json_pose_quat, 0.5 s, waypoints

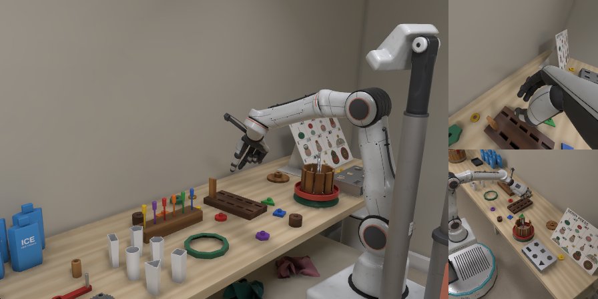R 729 -26 155, 41 18 -89, 43 -90 2, 29, tips 21 41 176, 34 92 178, 9 91 177, -14 57 93, -31 56 84. Base. Camera -536 1112 734, 73 -62 -29, -64 -77 2
{"arm": {"position": [0.729, -0.026, 0.155], "rotation": [0.042, -0.948, -0.218, -0.227], "gripper": 0.029, "thumb": [0.021, 0.041, 0.176], "index": [0.034, 0.092, 0.178], "middle": [0.009, 0.091, 0.177], "ring": [-0.014, 0.057, 0.093], "little": [-0.031, 0.056, 0.084]}, "base": [0.000, 0.000, 0.000]}

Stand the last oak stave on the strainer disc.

{"arm": {"position": [0.769, 0.063, 0.129], "rotation": [0.022, -0.966, -0.080, -0.243], "thumb": [0.022, 0.041, 0.176], "index": [0.034, 0.091, 0.177], "little": [-0.030, 0.056, 0.084]}}
